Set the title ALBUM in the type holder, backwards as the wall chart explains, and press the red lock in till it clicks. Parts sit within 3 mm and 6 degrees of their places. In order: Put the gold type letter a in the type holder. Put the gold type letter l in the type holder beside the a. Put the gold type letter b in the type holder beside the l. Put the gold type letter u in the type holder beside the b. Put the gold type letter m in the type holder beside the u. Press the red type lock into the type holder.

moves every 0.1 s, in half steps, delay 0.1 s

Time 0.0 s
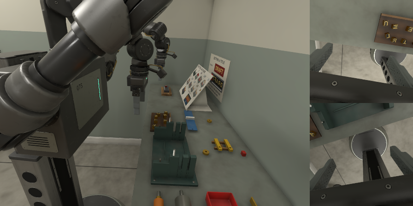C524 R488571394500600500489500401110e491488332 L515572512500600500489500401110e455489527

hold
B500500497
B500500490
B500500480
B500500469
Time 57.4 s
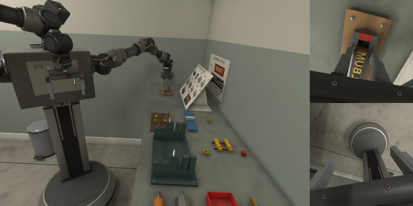C524 R409571416500600500414500449110e361488376 L536618613500600500600500495040e489525565

L503438439503518499500
L506454410504526501500e493416457
L506476391504532501500
L508488382506534499500
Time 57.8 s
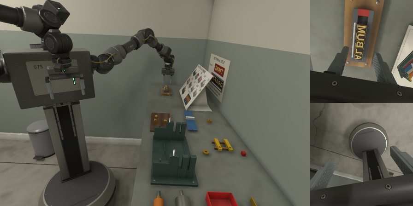C524 R409571416500600500414500449110e361488377 L537607599500600503598500482050e488510559

L509492383506534499500
L509492383504536498500
L508492382504536498500
L508490382504534498500e501460452
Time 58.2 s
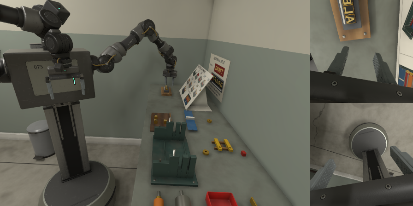C524 R409571416500600500414500449110e361488377 L539606575503600507591500458050e488498548

L508490382504534498500
L509490383504534498500
L509492383502534497500
L510492381503534495500
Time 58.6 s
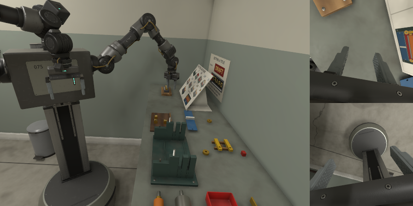C524 R409571416500600500414500449110e361488377 L541604551507599509578501437050e489490537

L509490383503534495500
L508490385503534495500
L509490387502534497500
L507494411502526497500
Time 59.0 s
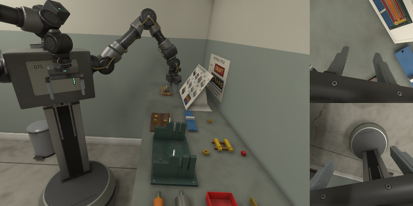C524 R409571416500600500414500449110e361488377 L543602527513599510560500420050e491485525

L505496436499518497500
L502498468498510499500
L501498488
hold
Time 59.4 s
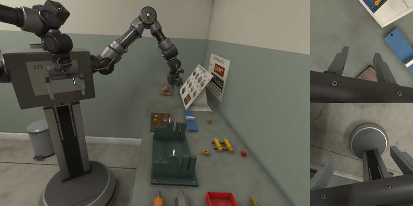C524 R409571416500600500414500449110e361488377 L543601515515599509550500414050e492484518

hold
hold
B503500499
B512500495
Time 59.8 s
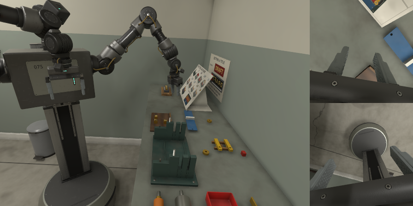C524 R409571416500600500414500449110e361488377 L543601515515599509550500414050e492484518

B524500490
B537499485
B548499480
B556499477
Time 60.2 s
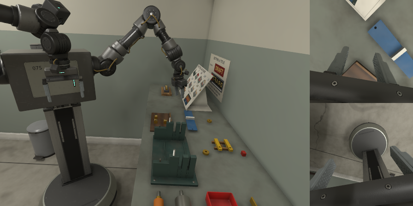C524 R412570405500600500412500453110e363488369 L550601499515599507547499412050e498484507

L501500496 B562499475
B565499472
R498500499 B566498471
B563498471
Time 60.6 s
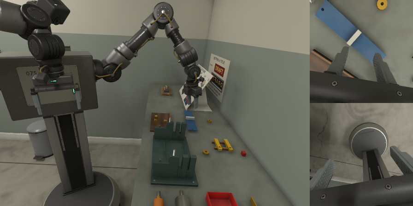C524 R419571378500600500409500459110e366488347 L564601461516599507540500408050e511484475

B557499475
B549499480
B539499483
L497498508 B526500488
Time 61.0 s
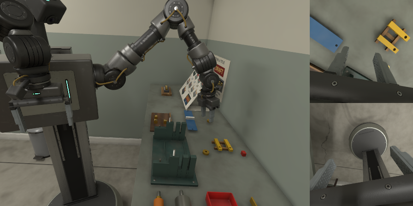C524 R423571353500600500406500466110e368488326 L573601425516599506533500406050e522484442

B513500496
hold
hold
hold
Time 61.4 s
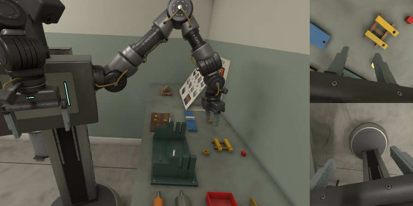C524 R423571348500600500406500467110e368488319 L575601419516599506532500405050e525484433

hold
hold
hold
hold
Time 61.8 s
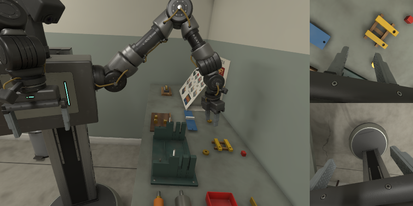C524 R423571348500600500406500467110e368488319 L574601419516599505532500405050e525484433

hold
hold
hold
L514502490500504500494
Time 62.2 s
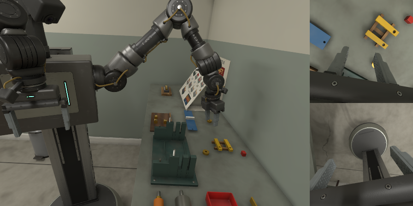C524 R423571348500600500406500467110e368488319 L574601419516599505532500405050e525484432

L531506480500510500500
L552510465500518500500
L569514455500524500500
L581518448500526500500
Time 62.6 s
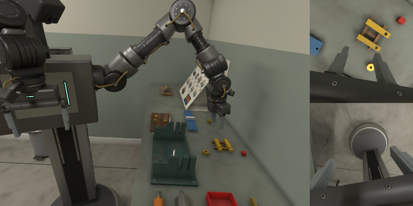C524 R423571348500600500405500467110e368488319 L582603414516599504523500403044e528487430

L583522445500528500500e536548440
L583524445499528497500e532552420
L579530447499528497500e532558418
L570538453499524497500e532566435
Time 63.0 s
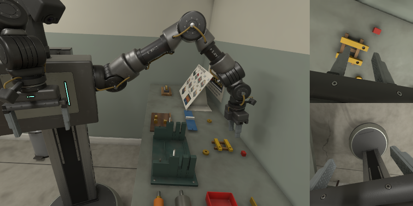C524 R423571348500600500406500467110e368488319 L599607403517599501504500400044e535497417

L561548459498520499500e533574452
L541548475498514499500e525562466
L521540487e516542477
L505522496e506520487
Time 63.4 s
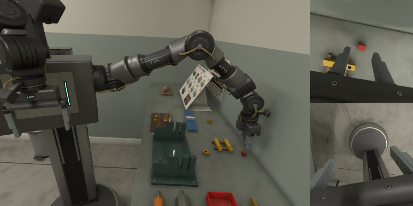C524 R423571348500600500406500467110e368488319 L610617396517599499491500400044e541511406

hold
hold
hold
hold
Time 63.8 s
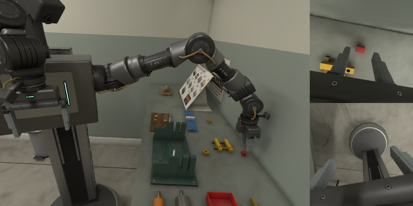C524 R423571348500600500406500467110e368488319 L610619396517598499491500400044e542514405

hold
hold
L500498500
L501498498
hold
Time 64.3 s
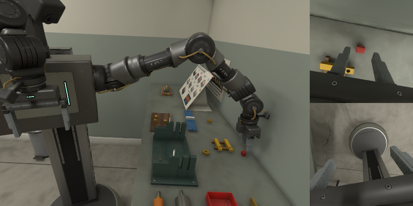C524 R423571348500600500406500467110e368488319 L610619396517598498491500400044e542514405

hold
hold
L500512500500498500492
L502524501
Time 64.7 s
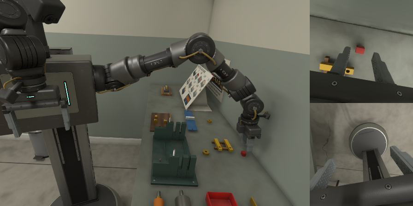C524 R423571348500600500406500467110e368488319 L610619396517598498491500400044e542514405

L503532502
L503530499
L500528500
L498524499
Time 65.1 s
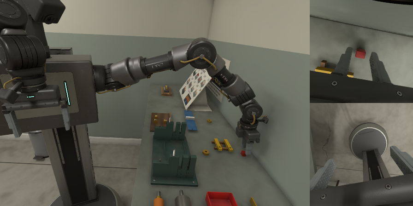C524 R423571348500600500406500467110e368488319 L611625396517599499492500400036e544518404

L498514499
hold
hold
hold
L500498500500500500464
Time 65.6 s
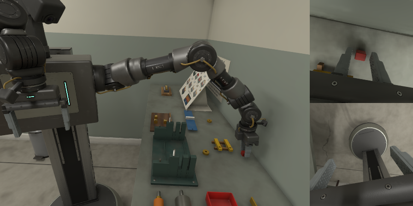C524 R423571348500600500406500467110e368488319 L611628396517598499492500400036e545521404

hold
hold
hold
hold
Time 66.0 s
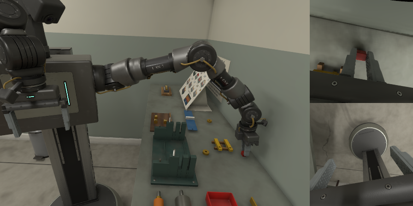C524 R423571348500600500406500467110e368488319 L611628396517599499492500400020e545521404

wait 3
L500468500
L499436502
L492420509500496500500
L479428520500490500500
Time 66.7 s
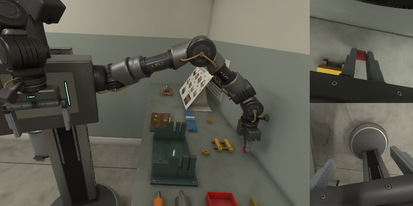C524 R423571348500600500406500467110e368488319 L611620396517598498492500400020e543516405

L462442542500478500500
L445456564502468501500
L436470577502464501500
L432480579502462501500
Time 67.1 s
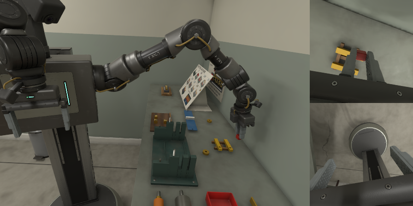C524 R423571348500600500405500467110e368488319 L602608405518598501509500400020e537502409

L432488579500462500500
L432494579500462500500
L432494579502462501500
L432494579501462503500
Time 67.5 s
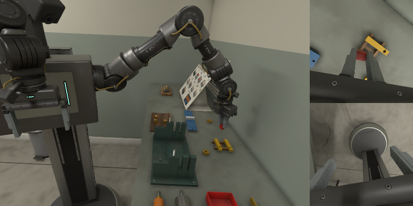C524 R423571348500600500406500467110e368488319 L589606422517598506535499406020e532492417

L433494578501462503500
L436494573500464500500
L449496557500472500500
L463498540500480500500
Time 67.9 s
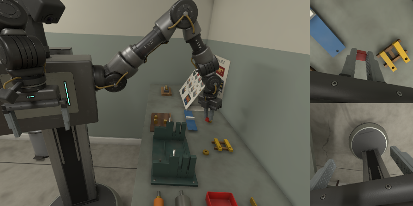C524 R423571348500600500406500467110e368488319 L575605437515598510558499419020e527486425

L481498521502490501500
L496498507502496501500
hold
hold
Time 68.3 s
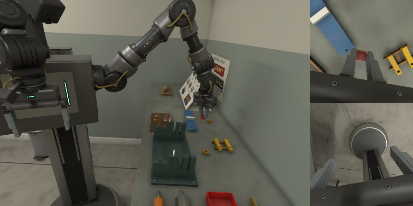C524 R423571348500600500405500467110e368488319 L572605441513599511564500423020e525484428

hold
B497500501
B489500505
L499500502 B477500510
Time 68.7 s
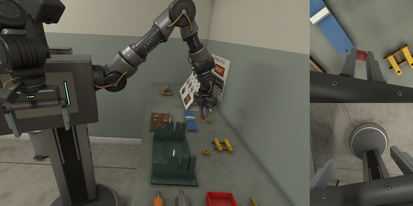C524 R423571349500600500406500467110e368488320 L572605442513598511564500423020e525484428

B464499515
B453499520
B444499523
L497498505 B437499525
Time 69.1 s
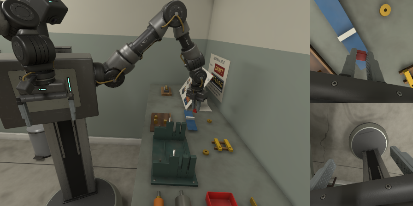C524 R421571366500600500407500463110e368488332 L565605465512599512567500426020e520484446

B434498527
B433498528
B435498526
R500500500 B438499523
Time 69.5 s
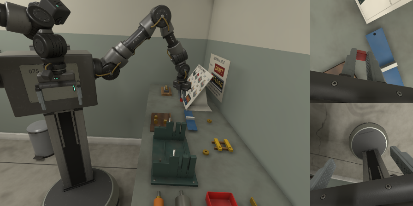C524 R415571394500600500410500455110e365488355 L551605505512599513573500432020e508484482

B445499521
B455499518
L503500492 B465499515
B478500508
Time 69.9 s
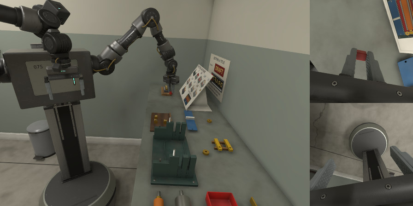C524 R408571416500600500413500450110e361488376 L537605535511599513577500436020e495484511

hold
hold
R501502491
hold
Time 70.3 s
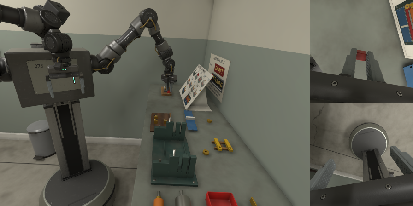C524 R407571419500600500414500449110e359488380 L535605539511599513577500437020e492484518

hold
hold
hold
hold
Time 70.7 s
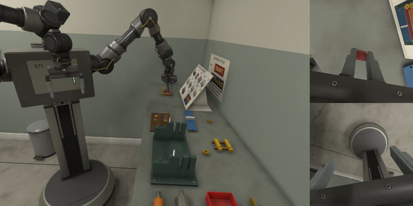C524 R407571420500600500414500449110e359488380 L535605540511599513578500437020e492484517

hold
hold
hold
L500500522500496500500
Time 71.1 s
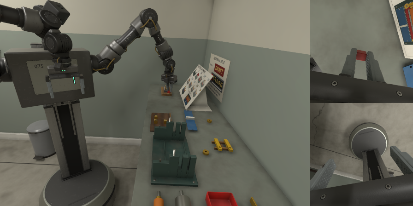C524 R407571419500600500414500449110e359488380 L535605539511599513578500437020e492484517

L501500544500490500500
L501502573500482500500
L501504595500478500500
L502504608500474500500
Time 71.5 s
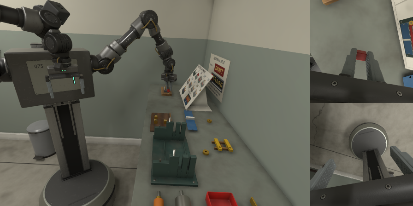C524 R407571419500600500414500449110e359488380 L536605550509599514583500444020e492485522

L500502611500474500500
L500502611501474498500
L500502611501474498500
L501502609503474499500
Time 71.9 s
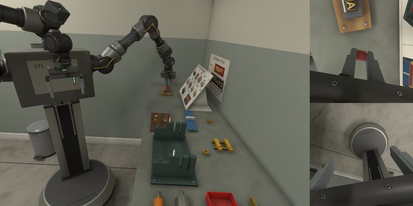C524 R407571419500600500414500449110e359488380 L536606573507599515592500460020e492491534

L502504610502474501500
L501504612500474500500
L501504609501474498500
L500502607501474498500
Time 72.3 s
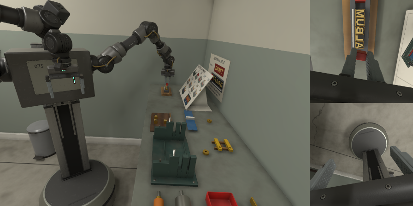C524 R407571419500600500414500449110e359488380 L536607595504599516598500478020e492499545

L500502599503476499500
L501502580502482501500
L501502556500486500500
L500500529
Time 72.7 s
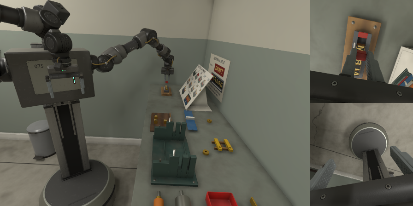C524 R407571419500600500414500449110e359488380 L537607614501599517600500493020e492510556

hold
L499496502503500499500
hold
hold
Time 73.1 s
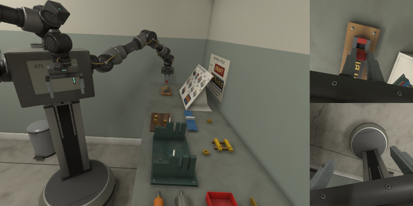C524 R407571419500600500414500449110e359488380 L537607616501598518600500495020e492512558

L501514506
L499526512
L500530510
L499526504
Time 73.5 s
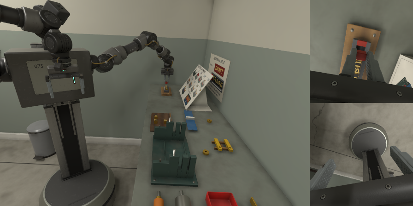C524 R407571419500600500414500449110e359488380 L537611618501598517600500495020e492515559

L500520500
L498520499
L500520500
L500520500
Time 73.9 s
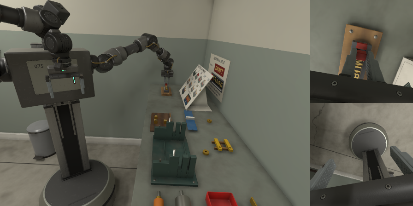C524 R407571419500600500414500449110e359488380 L537615618501598518600500495020e493518560

L500520500
L498518499
L498514499
hold
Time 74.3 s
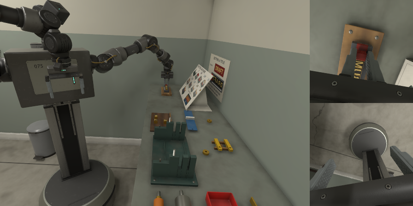C524 R407571419500600500414500449110e359488380 L537618618501598518600500495020e494520560

L501506503
hold
hold
L500504500
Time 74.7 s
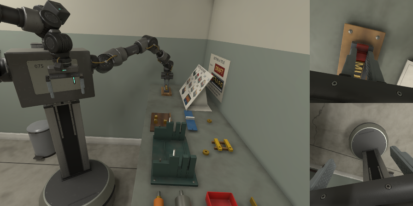C524 R407571419500600500414500449110e359488380 L537620618501598517600500495020e494521560

L500508500
L500512500
L500516500
L500522500
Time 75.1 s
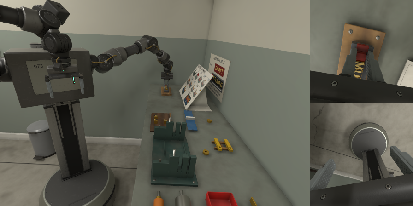C524 R407571419500600500414500449110e359488380 L537620618501598518600499495020e494521560

L502526501
hold
hold
hold
L500514500
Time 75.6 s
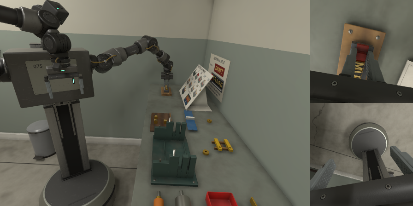C524 R407571419500600500414500449110e359488380 L537620618501598518600499495020e494522561

L500504500
L500500500
L500498500
L499496502
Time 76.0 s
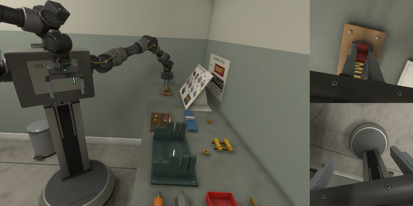C524 R407571419500600500414500449110e359488380 L537620618501598518600500495020e494521560

L499494502
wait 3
L499496502500500500520
L499500502
hold
hold
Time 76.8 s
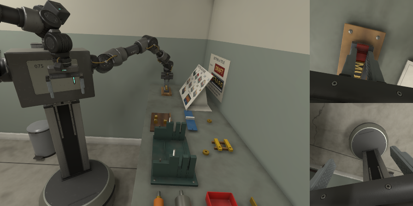C524 R407571419500600500414500449110e359488380 L537620618501598518600500495020e494521560

hold
L501500498
hold
hold
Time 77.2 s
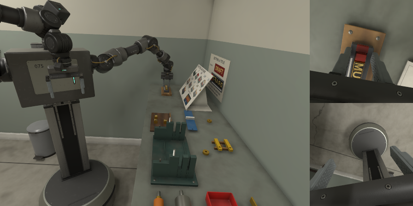C524 R407571419500600500414500449110e359488380 L537620618501598518600500495040e494521560

hold
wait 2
L500480500
L499456497
L498428489
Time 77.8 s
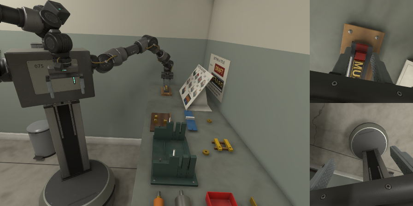C524 R408571419500600500414500449110e359488380 L537618618501598518600500495040e494521560

L497414472
L496414449
L497428433
L497446437e485438461
